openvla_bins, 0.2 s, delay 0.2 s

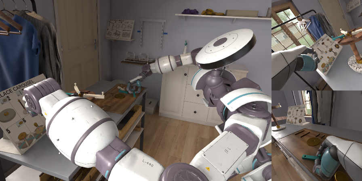R -16 29 1643, -1 97 -23, -100 -3 -6, 0, tips 24 44 132, 27 73 134, 9 54 81. L -382 113 764, -27 78 57, 64 59 -50, 0, tips 45 -96 117, 40 -136 150, 7 -49 81. Base. Camera 1469, 4 -93 -37

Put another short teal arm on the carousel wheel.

128 119 124 128 128 128 0 128 128 128 128 128 128 128 128 128 128 128 128 128 128 128 0 128 128 128 128 128 128 128 128 128 128 128 128
